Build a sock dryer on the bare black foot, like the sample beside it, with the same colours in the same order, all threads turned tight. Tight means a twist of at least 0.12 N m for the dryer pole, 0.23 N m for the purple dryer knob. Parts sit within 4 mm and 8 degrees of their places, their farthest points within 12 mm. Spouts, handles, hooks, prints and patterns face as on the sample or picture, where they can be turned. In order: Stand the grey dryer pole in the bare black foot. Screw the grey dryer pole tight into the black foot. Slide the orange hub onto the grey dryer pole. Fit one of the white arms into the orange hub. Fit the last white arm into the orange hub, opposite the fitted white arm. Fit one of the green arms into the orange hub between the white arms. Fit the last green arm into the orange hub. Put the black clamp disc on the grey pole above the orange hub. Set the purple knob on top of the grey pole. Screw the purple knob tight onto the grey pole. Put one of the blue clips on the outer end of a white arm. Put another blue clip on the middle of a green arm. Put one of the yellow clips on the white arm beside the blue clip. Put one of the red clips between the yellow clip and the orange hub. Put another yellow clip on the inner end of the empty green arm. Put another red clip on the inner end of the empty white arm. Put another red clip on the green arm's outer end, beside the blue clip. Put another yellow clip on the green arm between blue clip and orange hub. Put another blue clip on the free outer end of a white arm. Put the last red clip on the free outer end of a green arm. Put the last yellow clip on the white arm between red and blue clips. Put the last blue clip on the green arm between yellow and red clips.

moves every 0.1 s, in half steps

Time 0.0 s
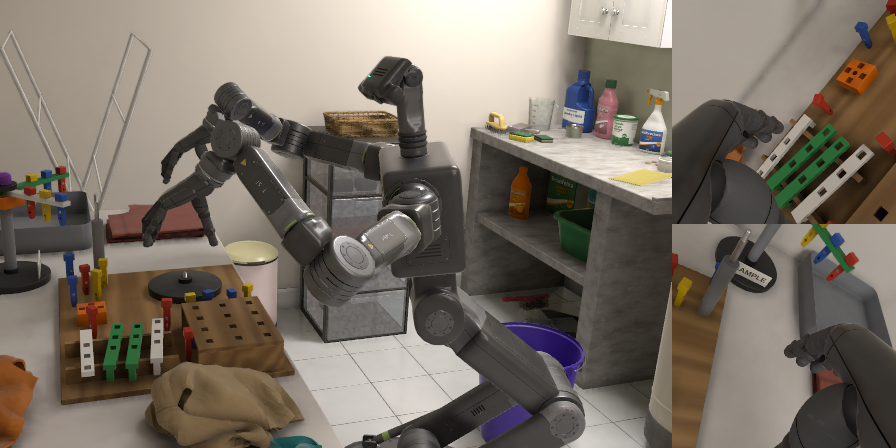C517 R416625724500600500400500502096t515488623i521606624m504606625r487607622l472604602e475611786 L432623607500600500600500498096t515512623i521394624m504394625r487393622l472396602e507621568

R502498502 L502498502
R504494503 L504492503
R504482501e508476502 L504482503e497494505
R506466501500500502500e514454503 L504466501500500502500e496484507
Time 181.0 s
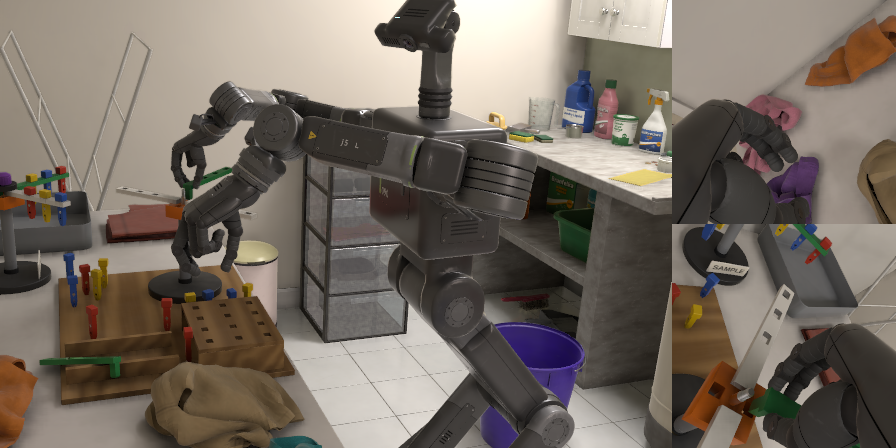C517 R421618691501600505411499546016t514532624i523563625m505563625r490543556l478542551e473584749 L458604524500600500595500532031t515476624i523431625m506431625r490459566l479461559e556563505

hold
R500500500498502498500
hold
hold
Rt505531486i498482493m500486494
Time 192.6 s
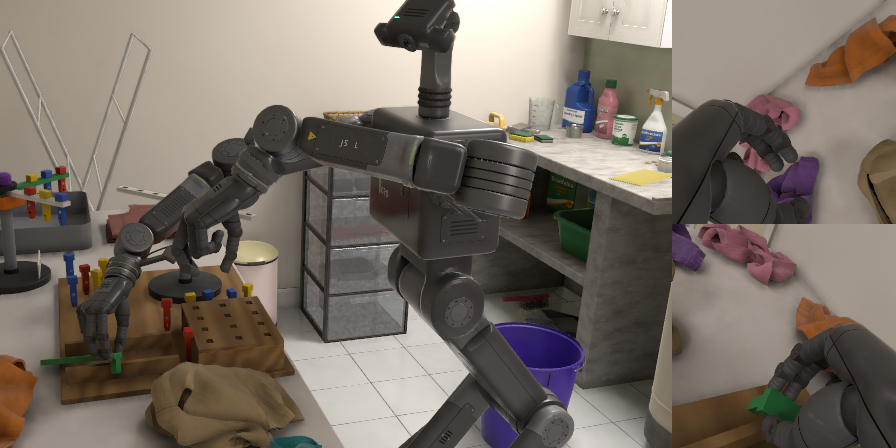C517 R405667577512593466459473413017t515530624i523562625m506562624r490540561l479539555e450602674 L458604524500600500595500532031t515476624i523431625m506431625r490459566l479461559e556563506

R507418516501494504500r500500497l500500498e487452536
R518422542502482511500t503521493i498488496m499490496l500500498e486450560
R535444577504466519500t503524491i498487495m499489495r500501498l500501498e488460587
R546458605505454524500t503527490i497485495m499488495r500501498e495472607
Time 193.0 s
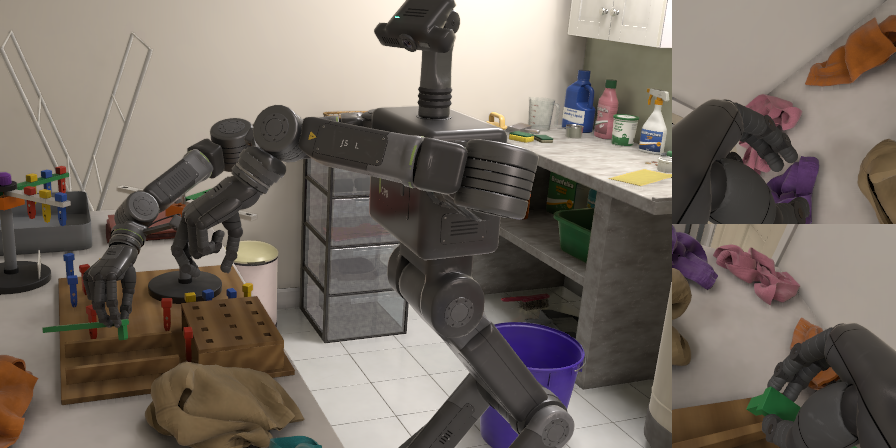C517 R408654585509595469472472408017t515530624i524562625m506562625r490540558l479540553e448593687 L458604524500600500595500532031t515476624i523431625m506431625r490459566l479461559e556563506

R549458620509448524500t504528489m500487495l500501499
R544448625510448520500r500501499l500501499
R540440624513450517500m500488494
R531430620514452513500e517462577
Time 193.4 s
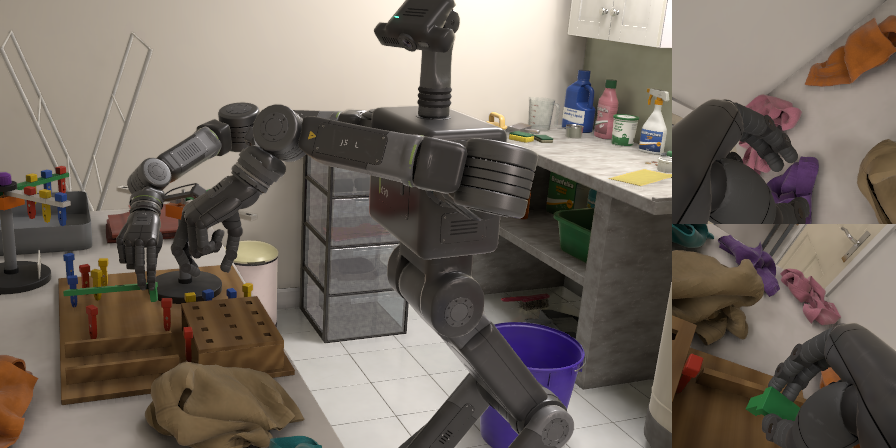C517 R417644609503597478509477403016t515531624i523562625m506562625r490541557l478541551e449587708 L458604524500600500595500532031t515476624i523431625m506431625r490459566l479461559e556563505

R523422619515454507500t503528489i498484494r499501499l500501499e518458563
R515422619514456503500e518460551
R508424622512454502500e518468542
R499430626509450506500e517472536
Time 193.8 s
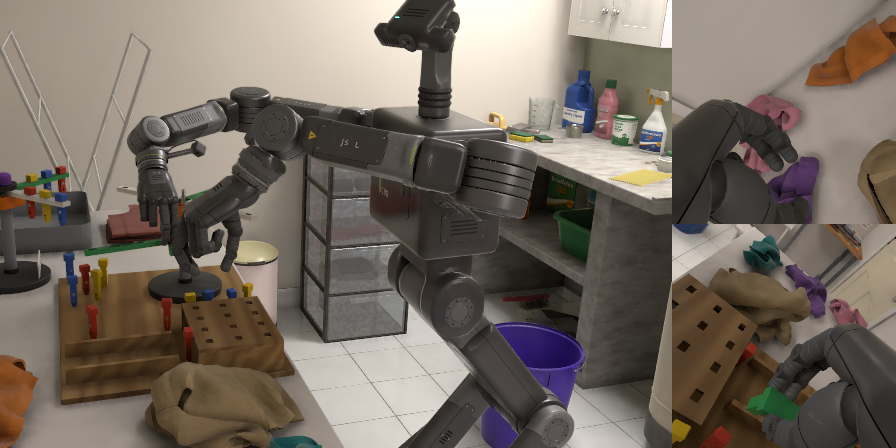C517 R420629634504599488539487409016t515530624i523562625m506562625r490542556l478542551e454579720 L458604524500600500595500532031t515476624i523431625m506431625r490459566l479461559e556562506

R494438631507444506500e513480527
R490442631505442507500e511480518
R485446634505440507500e508484512
R484454627504440509500e505478505
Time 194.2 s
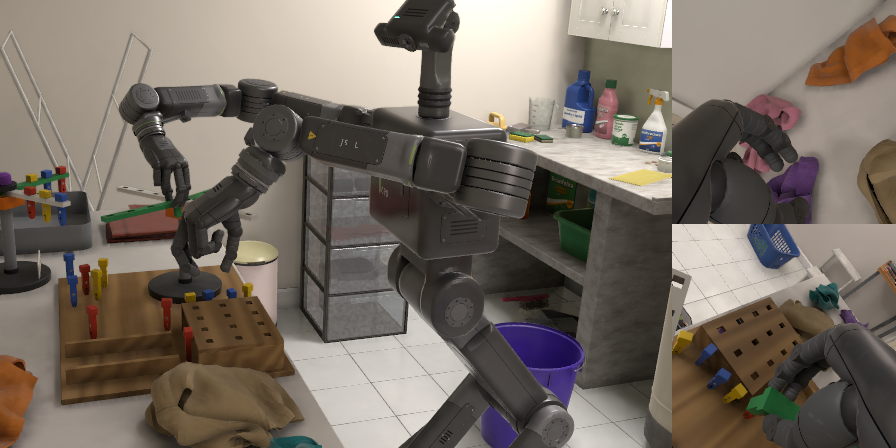C517 R419619657502600492568493427016t515531624i523562625m506562625r490542556l478542551e456575726 L458604524500600500595500532031t515476624i523431625m506431625r490459566l479461559e556563505

R484466617505444507500e506476501
R488486589503456505500
R493514554502474502500
R500526522502488502500
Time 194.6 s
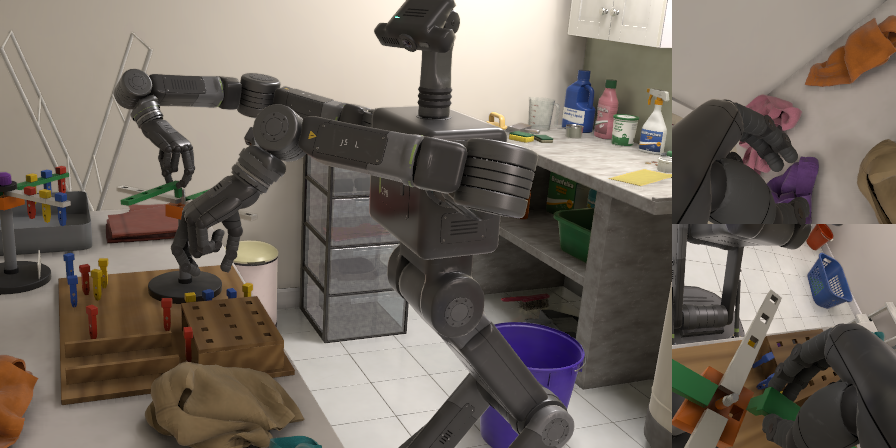C517 R416615679499600495589498454016t515531624i523562625m506562625r490542556l478542551e457573727 L458604524500600500595500532031t515476624i523431625m506431625r490459566l479461559e556563506

R500518508
R502504502500498500500
R502498500
hold
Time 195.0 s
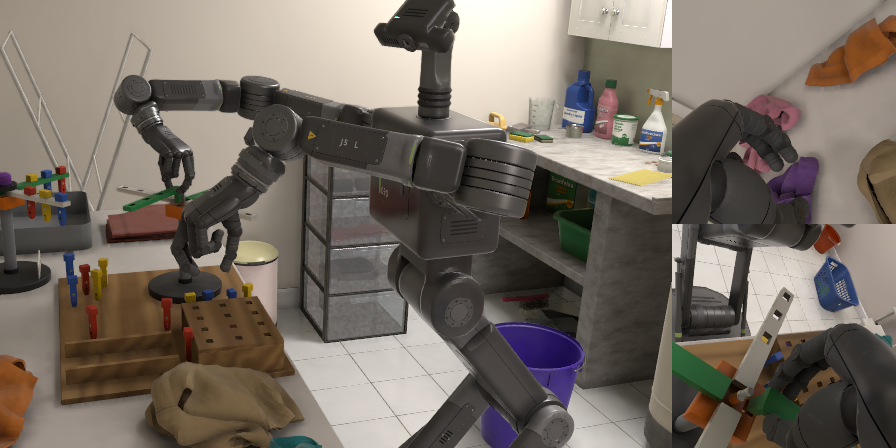C517 R415618680499600495590499456016t515531624i523562625m506562625r490542556l478542551e457574727 L458604524500600500595500532031t515476624i523431625m506431625r490459566l479461559e556563506

hold
hold
R506500501494500507500
R508504502491500513500
R507502504492500511500
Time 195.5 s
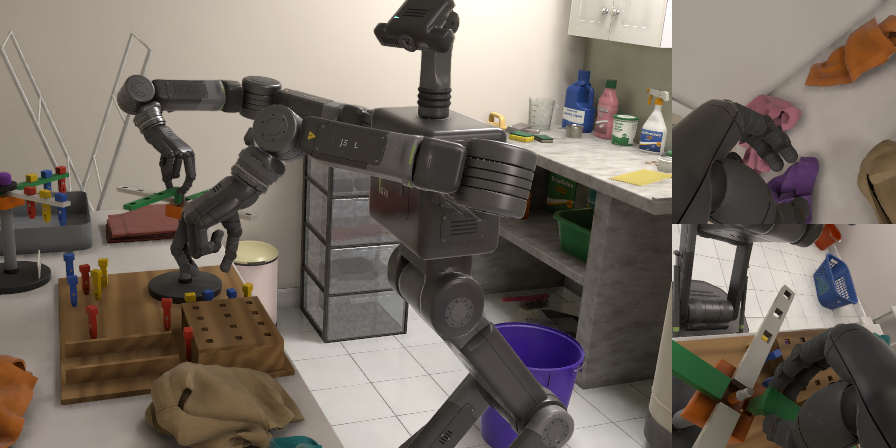C517 R416618679495600493590501456016t515531624i523562625m506562625r490542556l478542551e459574730 L458604524500600500595500532031t515476624i523431625m506431625r490459566l479461559e556563506

hold
hold
hold
R502498498
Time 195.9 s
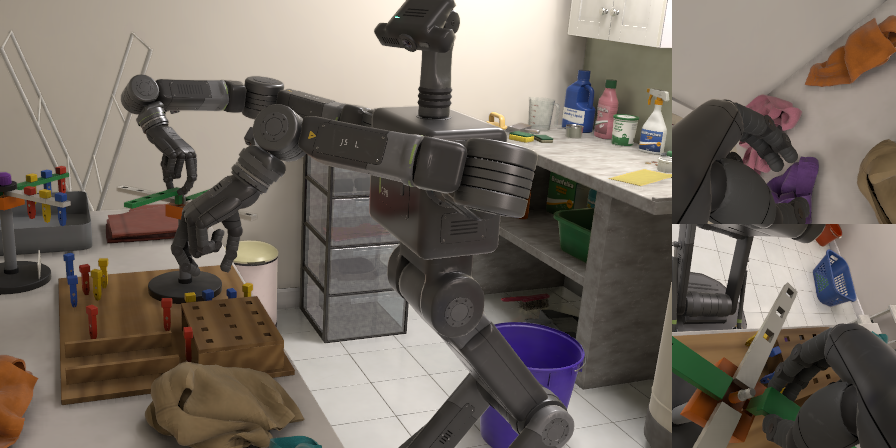C517 R416619680493599491590502456016t515531624i523562625m506562625r490542556l478542551e459575731 L458604524500600500595500532031t515476624i523431625m506431625r490459566l479461559e556563506

hold
R504498501500500502500
R504498501
hold
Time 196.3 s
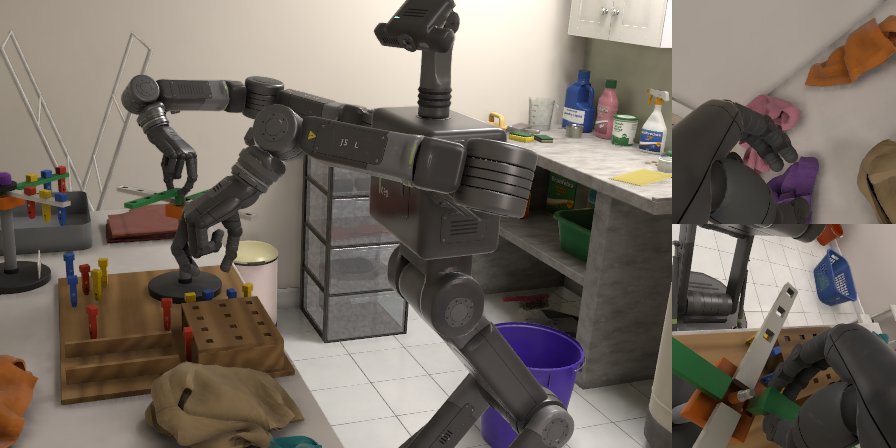C517 R416619679493599491590503456016t515531624i523562625m506562625r490542556l478542551e460575731 L458604524500600500595500532031t515476624i523431625m506431625r490459566l479461559e556563506

hold
Rt504530488i498483494m499487494r500501500
R502502500t504531486i498483493m499486493
R500506502
R500508502
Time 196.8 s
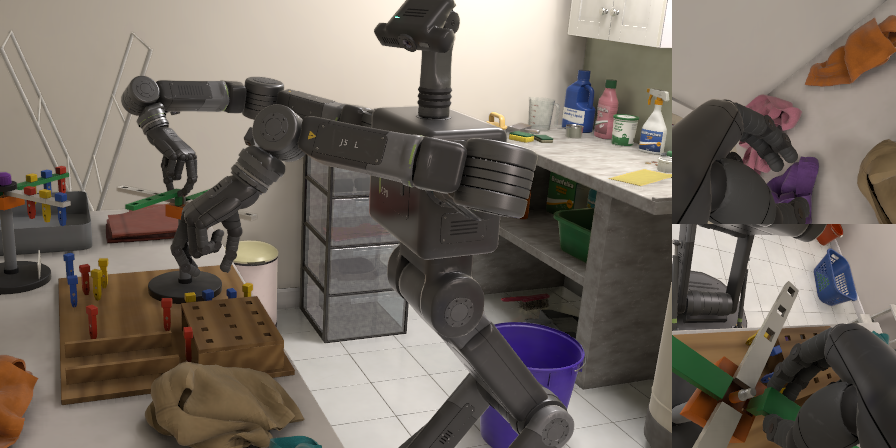C517 R416620679493599491590503456016t514531624i524562625m506562625r490543556l478542551e460575731 L458604524500600500595500532031t515476624i523431625m506431625r490459566l479461559e556563506

R502508502
R502510500
R502510500
R502514500
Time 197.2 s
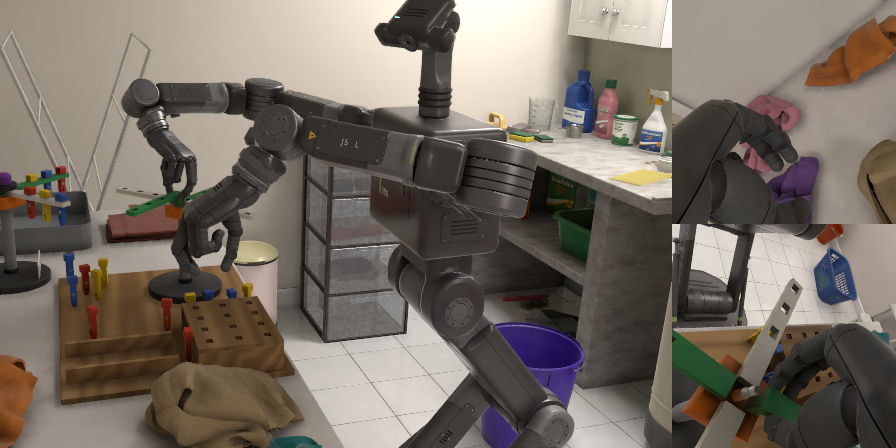C517 R416621679493599491590503456016t514531623i524561625m506562625r490543556l478542551e459576731 L458604524500600500595500532031t515476624i523431625m506431625r490459566l479461559e556563506

R502516502
R501520504t506532487i497484494
R501522504
R501524504
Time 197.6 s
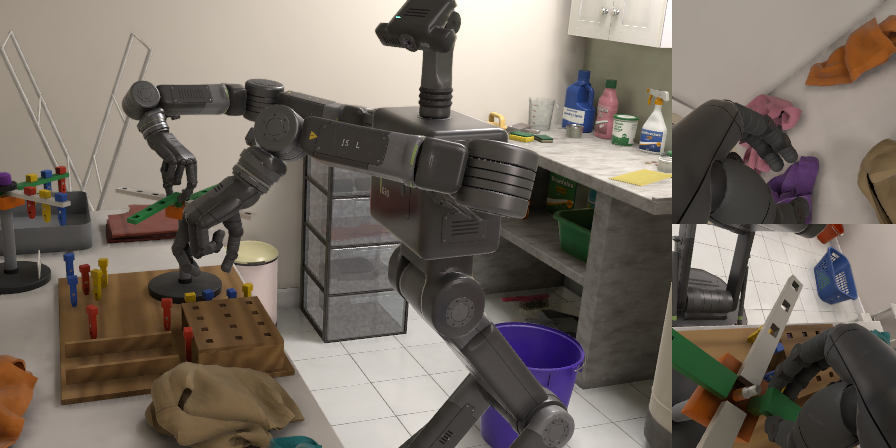C517 R416622679492599491590503456016t513531623i523561624m506562625r490543556l478542551e459576731 L458604524500600500595500532031t515476624i523431625m506431625r490459566l479461559e556563505

R499526506
R499530506
R498530508
R500528508
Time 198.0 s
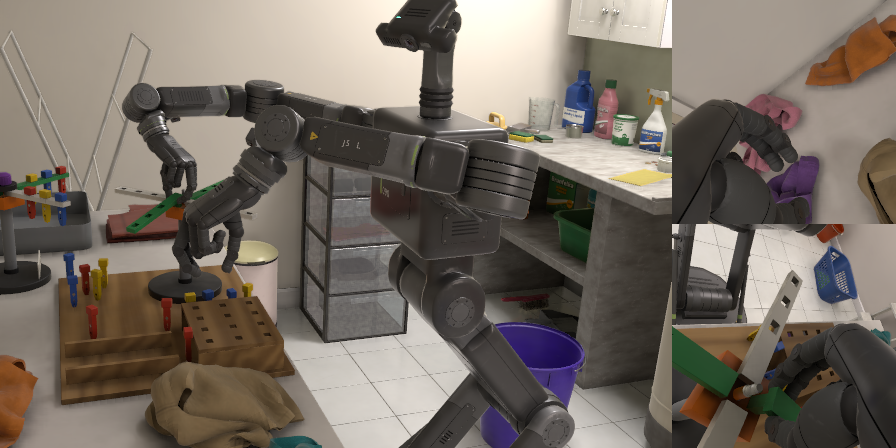C517 R416623678492599490590503456016t513530623i523561624m506562624r490543556l478542551e459577731 L459604524500600500595500532031t515476624i523431625m506431625r490459566l479461559e556563505

R499500504500500500500
hold
hold
hold
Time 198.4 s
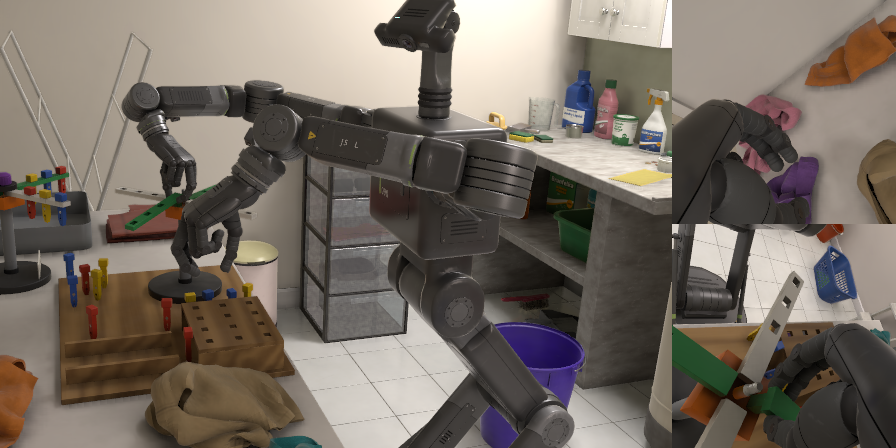C517 R416623678492599490590503456016t514530624i523561625m506562624r490543556l478542551e459577732 L458604524500600500595500532031t515476624i523431625m506431625r490459566l479461559e556563506

hold
hold
R501502506493500503500t504532486
R502502509487500505500
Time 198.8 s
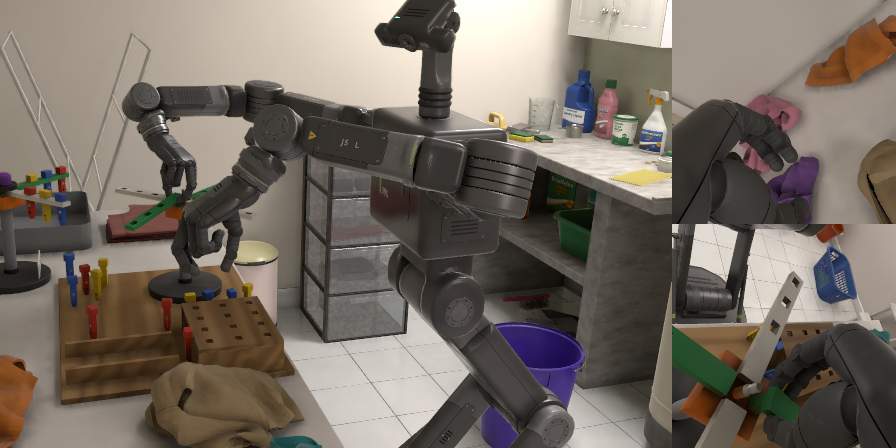C517 R416623678492599490590503456016t514530624i523561625m506562624r490543556l478542551e460577732 L458604524500600500595500532031t515476624i523431625m506431625r490459566l479461559e556563506

R504502511482500507500
R504502511480500506500 L502498502
R504502511478502506500
R504502511480502506500
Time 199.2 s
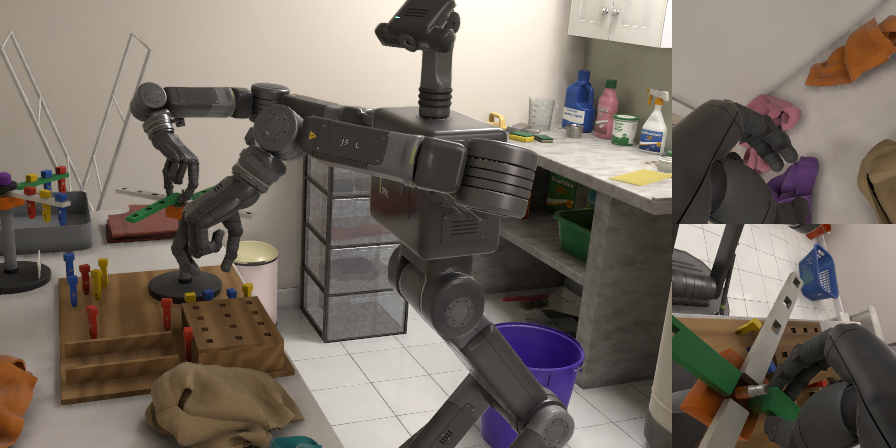C517 R416623680487596476590501455016t513531623i523561625m506562624r490543556l478542551e463579738 L458604524500600500595500532031t515476624i523431625m506431625r490459566l479461559e556563506

hold
hold
hold
R500502502498500500500t505534484i498483493m499484492
R502506502t506536483i497482493
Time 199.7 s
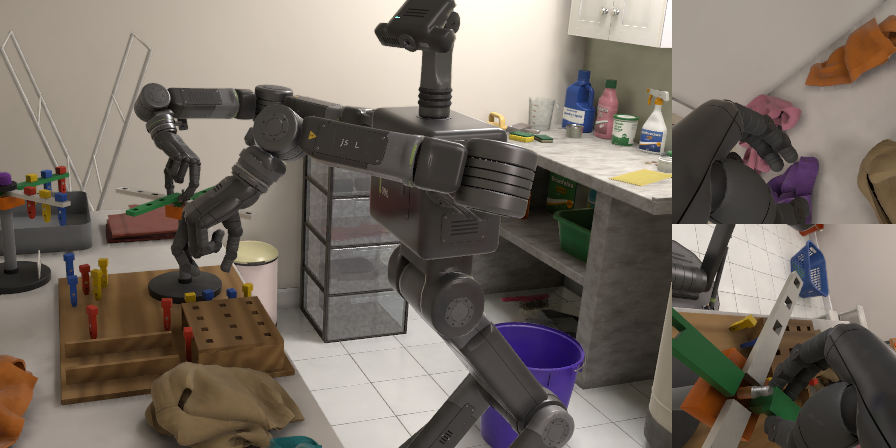C517 R416623680485595471589500455016t513531623i524561625m506562625r490543556l478542551e465580740 L458604524500600500595500532031t515476624i523431625m506431625r490459566l479461559e556563506

R501510504i497481493m499483492
R501514504t506536483
R501518504
R501520504
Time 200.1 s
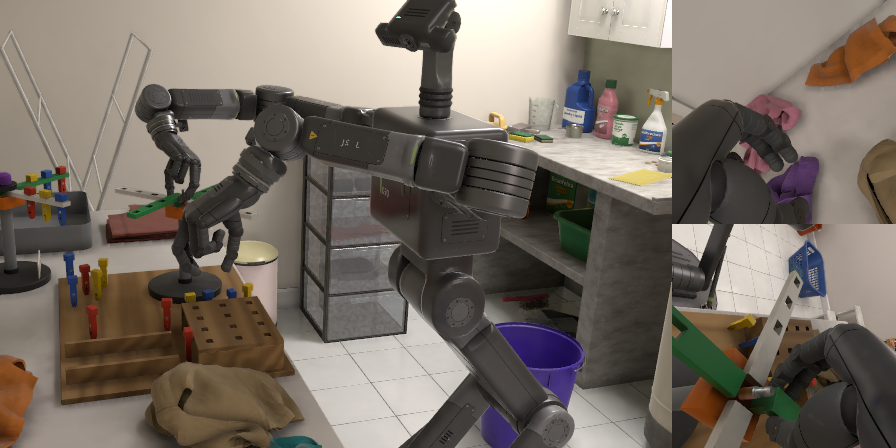C517 R416623680485594470589500455016t512531623i523561625m505562625r490543556l478542551e465581740 L458604524500600500595500532031t515476624i523431625m506431625r490459566l479461559e556563506

R499522506
R499522506
hold
hold
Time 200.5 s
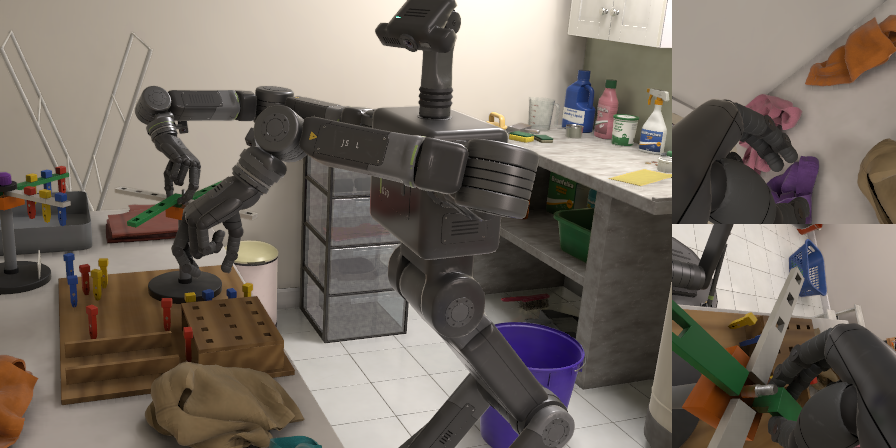C517 R416624680484594470589500455015t510532623i524560625m505563625r490543556l478542551e465581740 L458604524500600500595500532031t515476624i523431625m506431625r490459566l479461559e556563505

hold
R503510507t510534485i497483493m500482491
R501506506502498498500t510531487i497485494m500484492
Rt509530488i498486494m501485493
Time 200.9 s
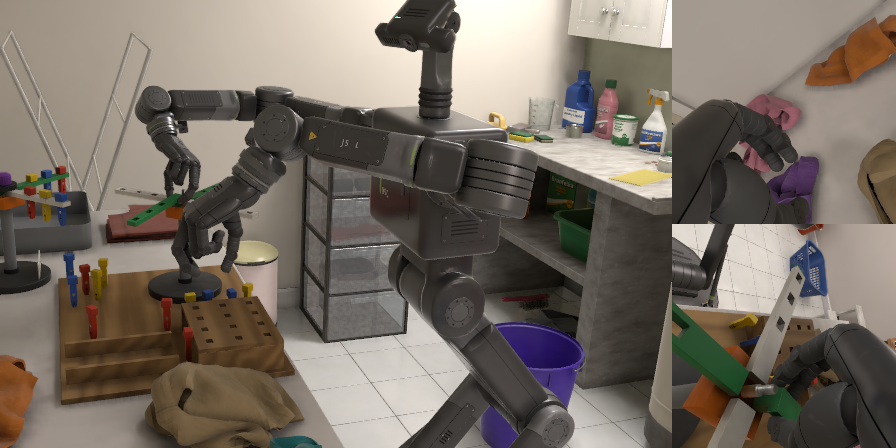C517 R416624680485594470590500455015t511531623i523560625m505563624r490543556l478542551e465581740 L458604524500600500595500532031t515476624i523431625m506431625r490459566l479461559e556563506

Rt509528489
Rm500486494
Rt507527490i497487495
Rt507526490m499487494
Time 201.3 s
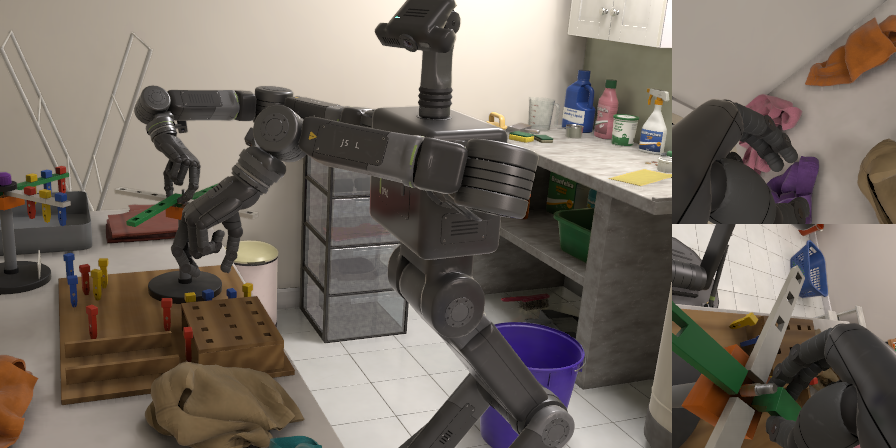C517 R416624680485594470590501456015t512531623i524560625m505563624r490543556l478542551e465581740 L458604524500600500595500532031t515476624i523431625m506431625r490459566l479461559e556563506

hold
Lt500501500i500498500m500501500
Lt500508502i499489502m499508496
Lt499521502i496476502m499519479
Lt500530499i496470499m500524461
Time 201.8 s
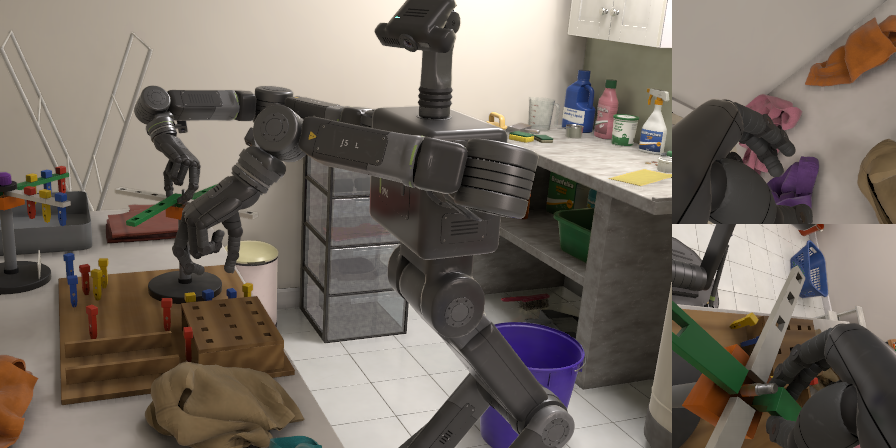C517 R416624680485594470590500456015t512531623i523560625m505563624r490543556l478542551e465581740 L458604524500600500595500532042t515486626i522417628m506442617r490459566l479461559e556563506

Lt500526497i494477496m500515460
Li497488497m501504474
Li496496498m501500489
Lm500500496
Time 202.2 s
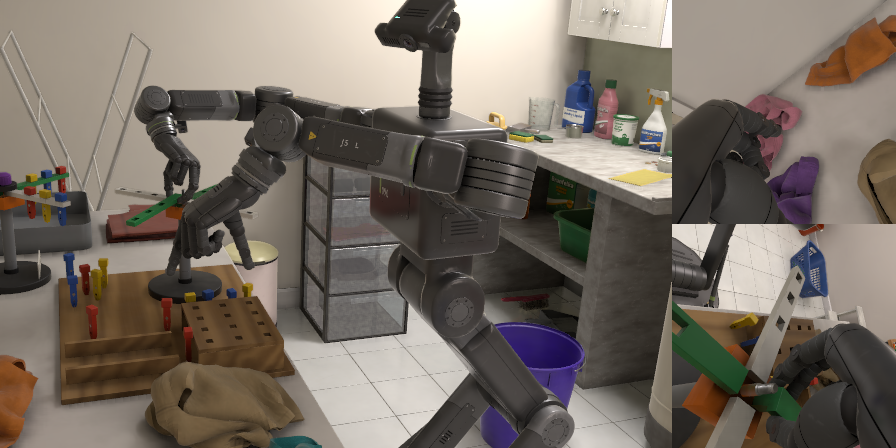C517 R416624680485594470590500456015t512531623i523560625m505563624r490543556l478542551e465581740 L458604524500600500595500532071t515511623i516396624m506456576r490459566l479461559e556563506

Li499498499
hold
Rt508525491
hold
hold
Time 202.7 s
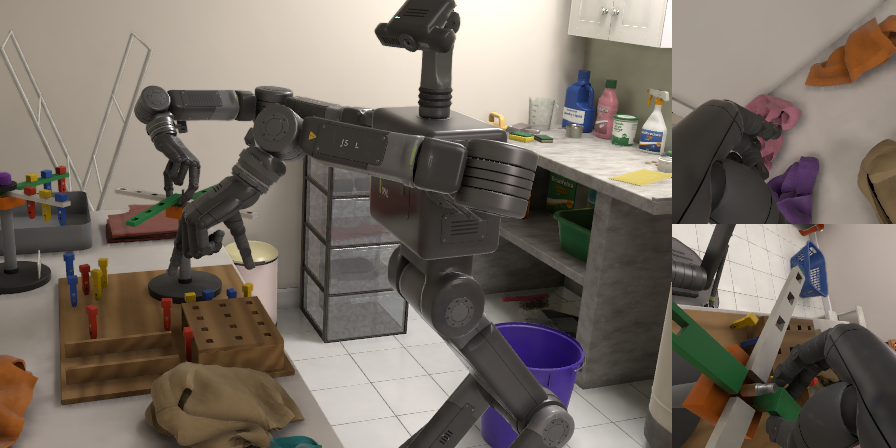C517 R416624680485594470590501456015t512531623i523560625m505562624r490543556l478542551e465581740 L458604524500600500595500532070t515512623i515398625m506456574r490459566l479461559e556563506

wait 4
Rt508525491m501488495
Lt500495501i499501500
L494498519502502500500t500489501i499507500
L481500541504506501500t500485501i500511500
L467502573506512501500t500487500i500510499
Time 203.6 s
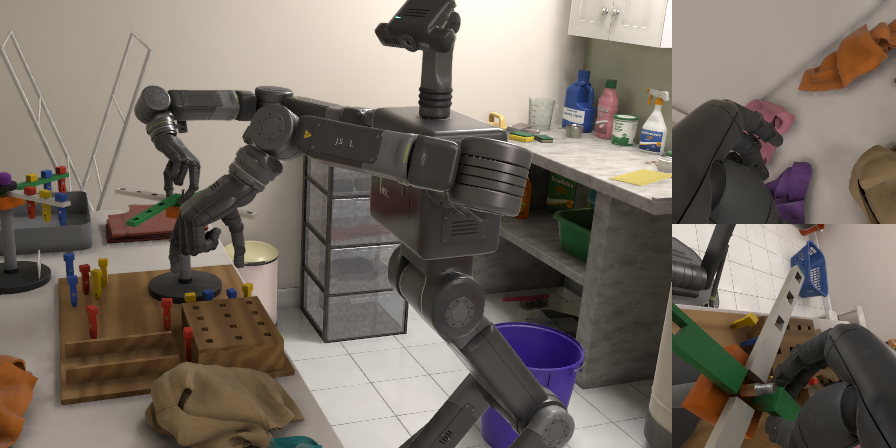C517 R416624680485594470590501456015t512531623i523560625m507562624r490543556l478542551e465581740 L456604529500600502596500530052t515498625i515408625m506456574r490459566l479461559e554562506

L453502601508518500500t500488500i500510500e437476520
L443502619510520500500t500487500i500512500e423472527
L440502625510522502500t500487500i500513500e418478532
L440504625511522504500t500499500i500504500e415488536
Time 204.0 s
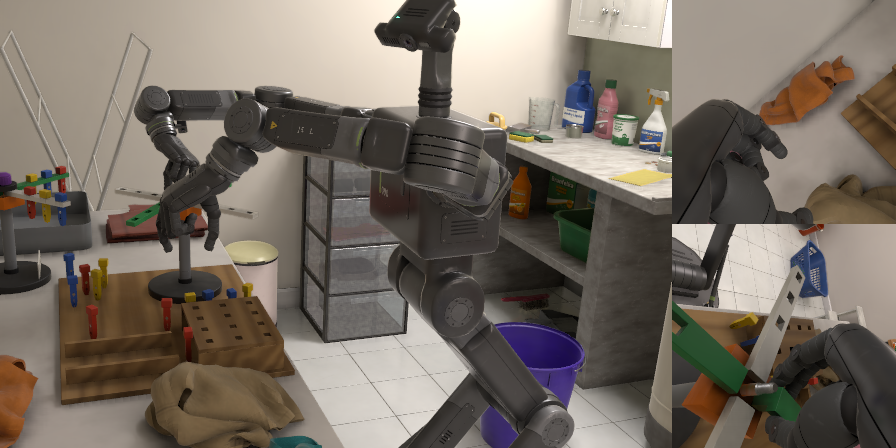C517 R416624680485594470590500456015t512531623i523560625m507562624r490543556l478542551e465581740 L444606553500600509599498515029t515483624i515422625m506456574r490459566l479461559e539557511

L442504623512522502500t501489499i501511499m500500498r500500499l500500499e416490540
L442502625513520505500t501500500i500503500m501500500r500500501l500501500e417492546
Rt509526491 L442504625511520504500t500497500i500503500m500500501l500500501e416500550
L442506623511520504500t500491498i501510498m500501500r500500499l501500500e417506555
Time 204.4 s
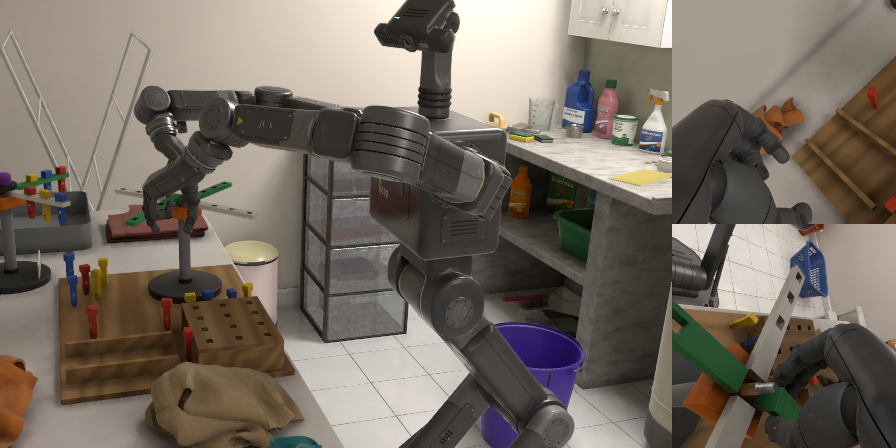C517 R416624680485594470590500456015t513530624i523560625m507562624r490543556l478542551e465581740 L432607578500599517600499501024t515480624i515427625m506456574r490459566l479461560e522556521

R505506505 L440504623511522504500t499500500i500499500m500500499r500501500l500499500e418508561
L442506623513522507500t500502501i500497501m500500501l500501500e422516564
L442508623513520507500t500504501i499495501m500500501r500500501l500500501e423522570
Rt508526490m499490496 L443510621511520506500e428528573
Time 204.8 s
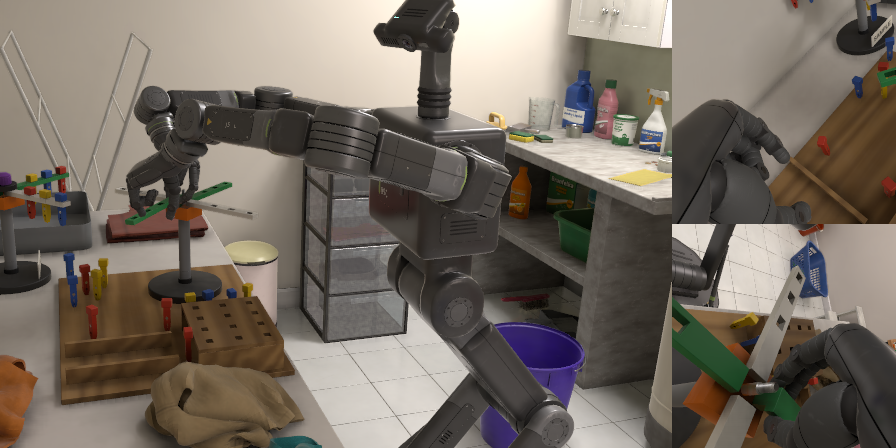C517 R416624680485594470590500456015t513530624i523560625m507562624r490543556l478542551e465581740 L420609604501597525599503486023t515480625i515427625m506457574r490460566l479461560e506559534

L443510621511520508500e429536579
L443514621513520509500e432542586
L443514619513520509500e439546592
L444514617513520509500e446552597
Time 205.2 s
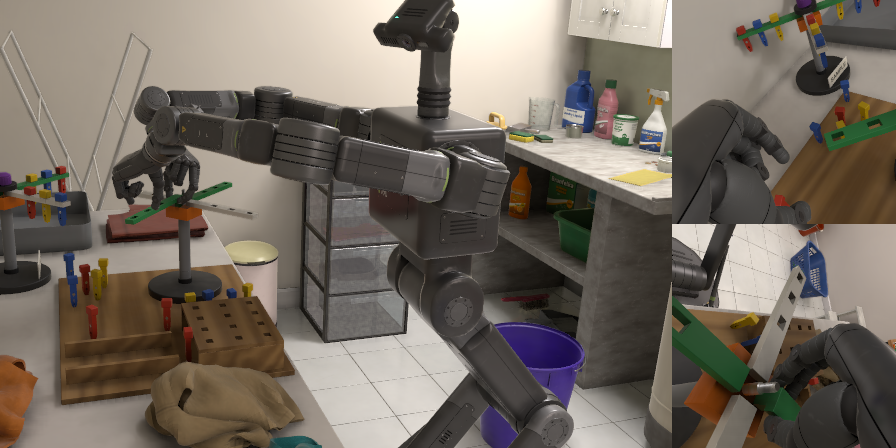C517 R416625680485594470590500456015t513530624i523560625m507562624r490543556l478542551e465581740 L410611626501595532596508473023t515479624i515427625m506457574r490460567l479461560e492566552

L448514608511518508500e453552601
L461520582509512508500
L478528549505506507500
R505504503 L490524518
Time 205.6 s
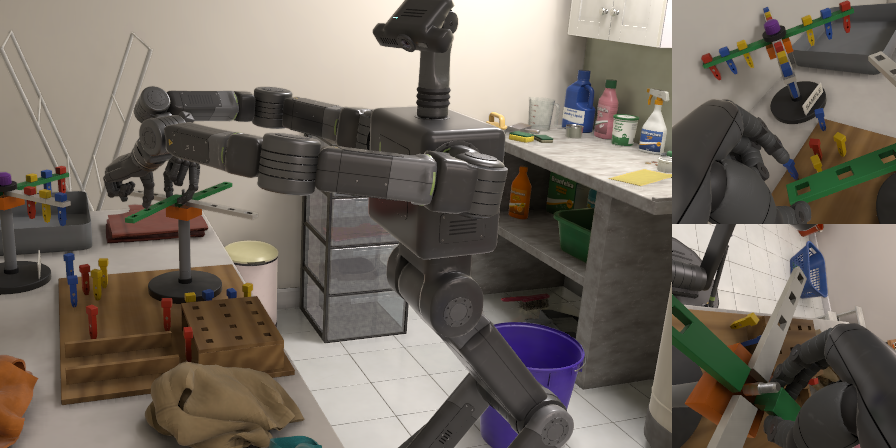C517 R416625680485594470590500456015t513530624i523560625m507562624r490543556l478542551e465581740 L401616644500593537593514465023t515479624i515427625m506457574r490460567l479461560e485575568

hold
L501500496500500500500
hold
hold
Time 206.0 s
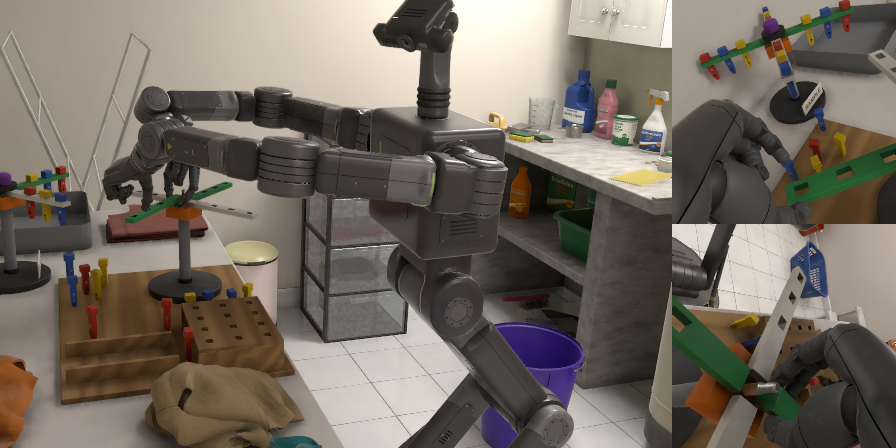C517 R416625680485594470590500456015t514530624i523560625m507562624r490543556l478542551e465581740 L400617645500593537592514465023t515479624i515427625m506457574r490460567l479461560e485577569

L502514500500502500500t500496500i500504500
L500530500t500495500i500503500m500500499r500500499l500500499
L500538500500502502500t501491499i501507499m500500498r500500497l500500498
L500534500500504502500t500499500i500501500m500499500r500500499l500500499
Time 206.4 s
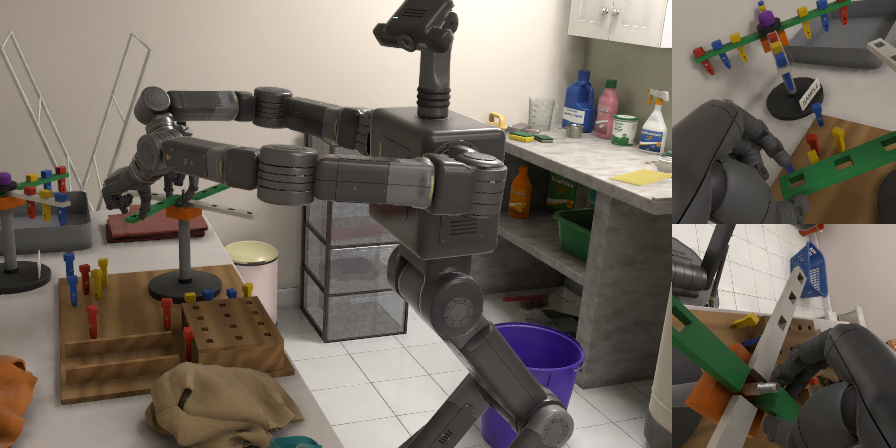C517 R416625680485594470590500456015t514530624i523560625m507562624r490543556l478542551e465581740 L400622645500593537592514464016t516474624i515431625m506457573r490460565l479461559e484580569

L500522500r500500501l500500501
Ll500500501
Lm500500501
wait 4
Rt507526490i498486495m499491497 L505496497
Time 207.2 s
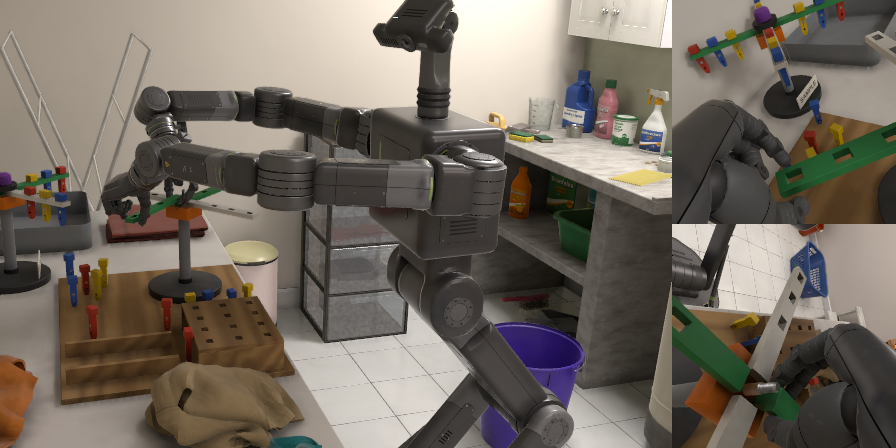C517 R416625680485594470590500456015t514530624i523560625m507562624r490543556l478542551e465581740 L400626645500593537591515462017t515475624i515430625m506456574r490460566l478461560e484583570

L505496495
hold
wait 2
Lt500495500i500505500
hold
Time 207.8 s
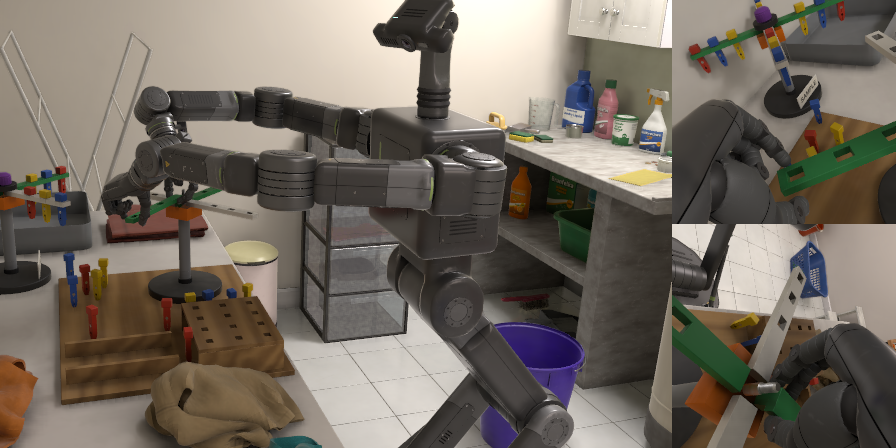C517 R416625680485594470590500456015t513530624i524560625m506562624r490543556l478542551e465581740 L400625644500593537591515462016t515474625i515431625m506456574r490460566l478461560e484582569

Lt500495500i500505500
Lt500496500i500505500
Lt500496500i499500500
Lt500497499i500504499
Lt500493498i501509498m500500498r500500498l501500498
Lt501490496i502513496m500500497r500500497
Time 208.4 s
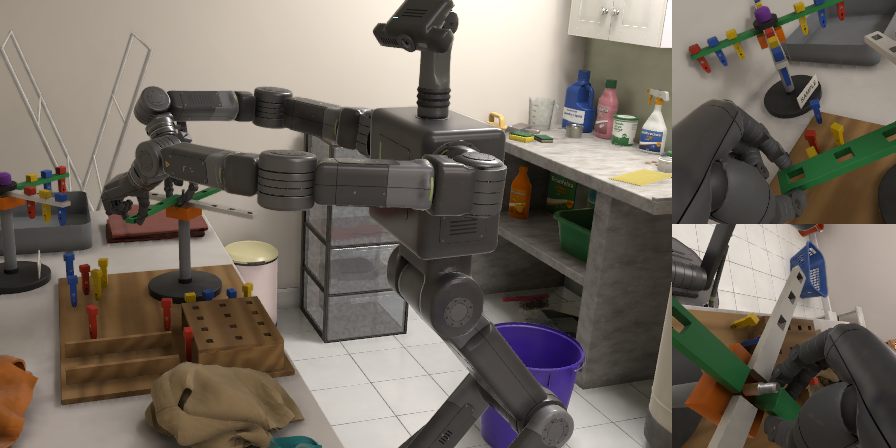C517 R416625680485594470590500456015t513530624i524560625m506562624r490543556l478542551e465581740 L400625644500593537591515462009t515469624i515436626m506456573r490460565l479461559e484582569

Lm500500497r500500497l501500497
Lt501488497i502513497m500500497r500500497
Li502511497m500500497r500500497l500500498
Lm500500497r500500497l500500498
hold
Rt506522493i497488496m500492498 Lm500500497r500500497l500499498
R504500503t502508498i499496498m500497499
R504496503504500499500t500499500i501500500m500501500 Li501512497m500500497r500499498l500499498
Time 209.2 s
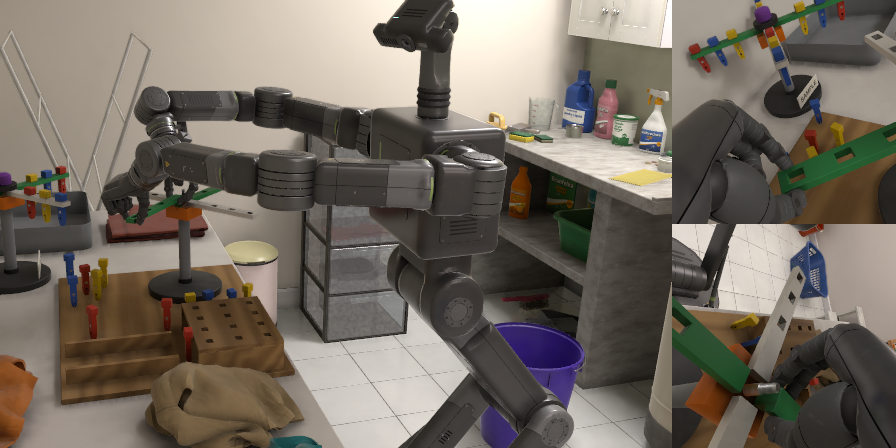C517 R416625680485594470590500456016t513530624i523560625m506562624r490543556l478542551e465581740 L400625644500593537591515462008t516469624i516436626m507456566r491460559l479460553e484582569

R502476500516500491500i501501500e482480476
R503458496528500481500t501499500i500501500m500501500e470466449 Li502512496m500500497r499499499l500499498
R519458486536500475500t501498500i500501500m500502500
R536480475538500475500t500496500i499505499m500505500r500500501l500500501 Lm500499498r499499499l500499499
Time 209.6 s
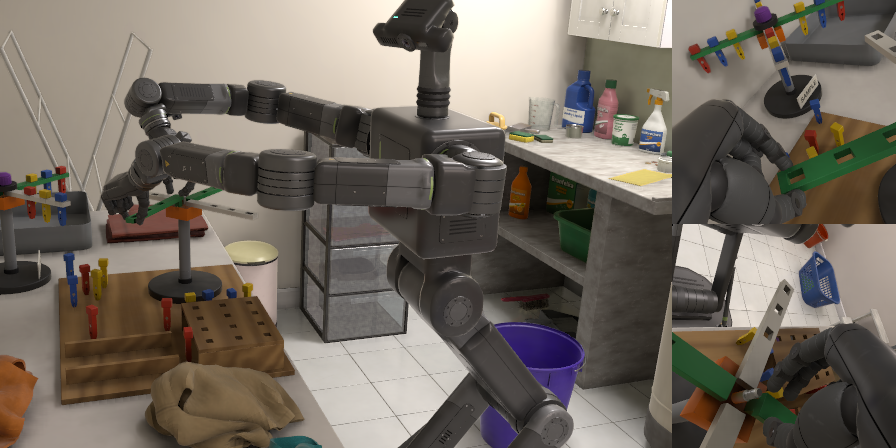C517 R417619680496599485590497456020t513528624i524563625m506564624r490543556l478542551e460576733 L400625644500593537591515462008t515469624i515436625m507456563r490459557l478459551e484582569

R533498480526500483500t501496500i500506500r500500503l500498504
R518508491m500503501r500499503l500499503
R506518499r500498506l501499504 Lr500498499
R502526500i499501500r500499504l500500503
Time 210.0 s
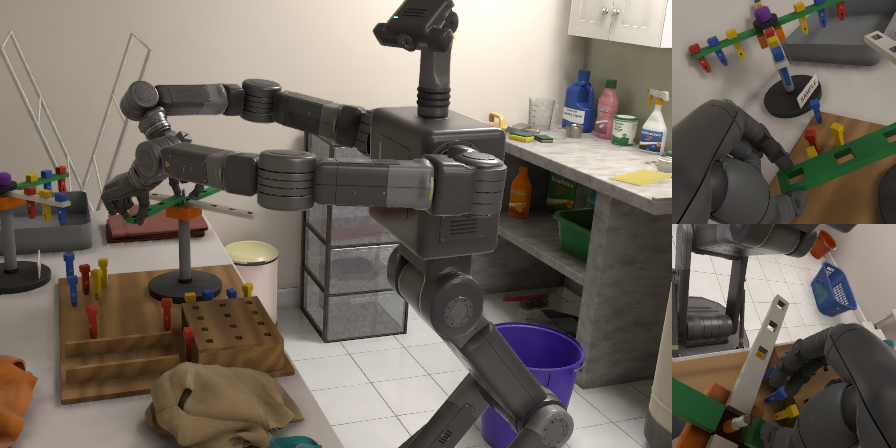C517 R421620678503600497589496455029t514525623i524568625m506569625r490541560l478541554e459576730 L400625644500593537591515462009t515469624i516437625m507455562r490458556l478458551e484582569

R500538500t501499501r500500504l501498504
R498542502r500500502
R498536502t501497502r500500502l501499503
Rr500500502
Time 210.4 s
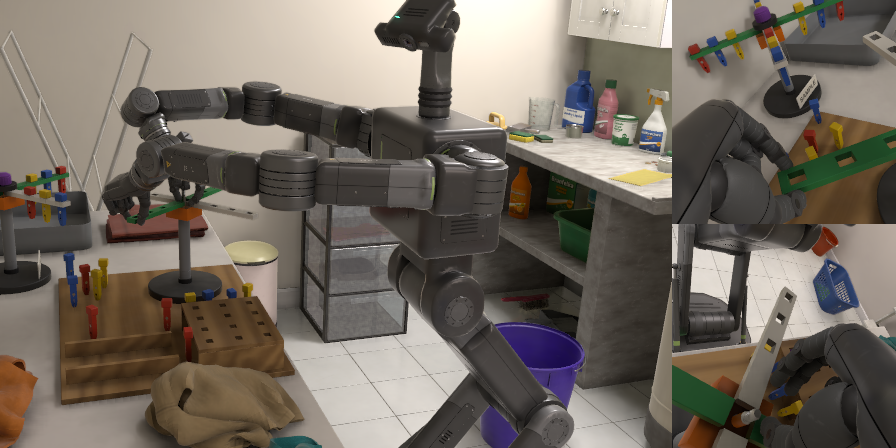C517 R421624678502600497589497455027t516528623i523569625m506569625r490541564l479539558e458578730 L400625644500593537591515462009t515469625i516437625m507455562r490457556l478458551e484583569

Rt500494502
Rt500493502r500499501
Rt499492502
R502514500 Lt501493498i501506499
R502494500t499491502 Lt500499500i500501500
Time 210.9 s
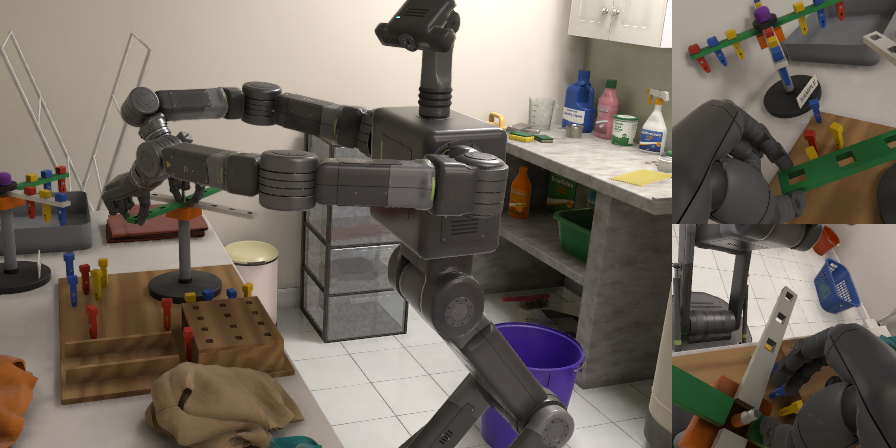C517 R421623678502600497589497455027t516527624i523569625m506569625r490540566l479539560e458578730 L400625644500593537591515462009t515470625i516436625m507455562r490457556l478458551e484583569

R502466500t499491502e499482494 Lt500501500i500499500
R502430498t499492501 Lt500502500i500499500
R505414497t500501500 L507488497t500502500i500498500
R507424497t500504499 L507468497t500502500i500498500
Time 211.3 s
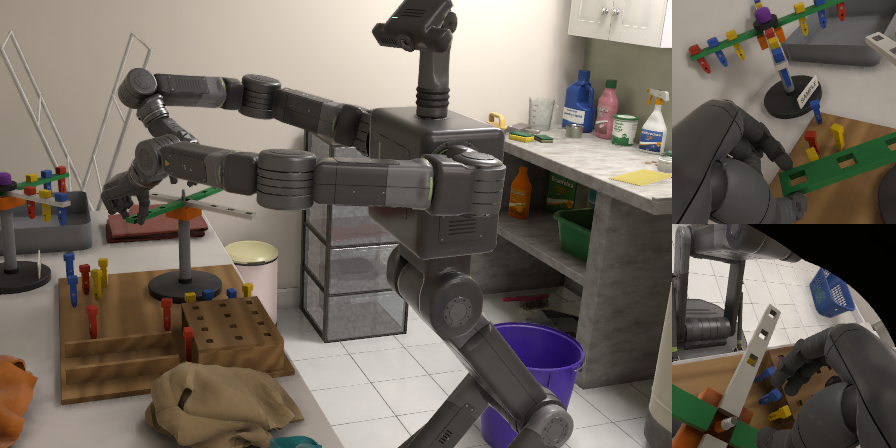C517 R421611678503600497589496455034t515520625i523569625m506569625r490540566l479539560e458573729 L400624644500593537591515462013t515472625i516434625m507455562r490457556l478458551e484582569

R504450499t500505499 L505446497t500504500i500496500m500501504r500501502l500501501
R502476498 L502426498i500497500m500501506r500502506l501502505e502464509
L502422500m500500506r500501504l500501503e504458511
L504434501m500500506r500503504l501502503
